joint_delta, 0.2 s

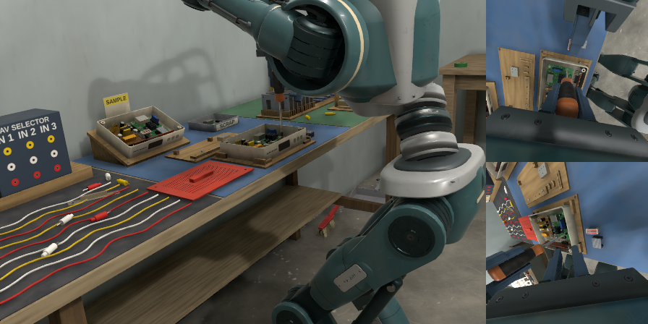R joints 92 80 -97 127 -60 57 -144, 343 -187 118, 0 67 -75, -1 -75 -67, 20. L joints 115 -3 -99 92 -64 80 -2, 345 -103 170, -1 1 -100, -100 3 1, 29. Torso joints 291. Base. Camera -381 975 376, 60 -74 -31, -79 -61 -8

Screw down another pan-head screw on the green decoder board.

L468508529509463524249471 B500500500
